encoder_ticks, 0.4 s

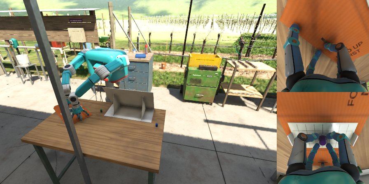R joints 78 2 -76 41 79 -77 -69, 520 22 29, 0 0 -100, -55 84 0, 31, tips 0 -22 123, 21 0 123, 0 22 123, -22 0 123. L joints 89 28 -118 60 -63 53 -62, 554 183 13, 0 0 -100, -20 -98 0, 16, tips 0 14 122, 77 0 122, 0 -15 123, -75 0 122. Torso joints 468. Base. Camera 1036 1110 762, -73 -49 -48, -56 83 -1
2934,2069,1184,2516,2942,1169,1261,31,0,-22,123,21,0,123,0,22,123,-22,0,123,3060,2367,708,2736,1336,2651,1347,16,0,14,122,77,0,122,0,-15,123,-75,0,122,468,0,0,2048

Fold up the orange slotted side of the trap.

2954,2074,1197,2523,2954,1132,1262,33,0,-23,123,23,0,123,0,24,123,-24,0,123,3060,2367,707,2735,1336,2651,1347,1,0,-1,113,77,0,122,0,8,109,-75,0,122,468,0,0,2048
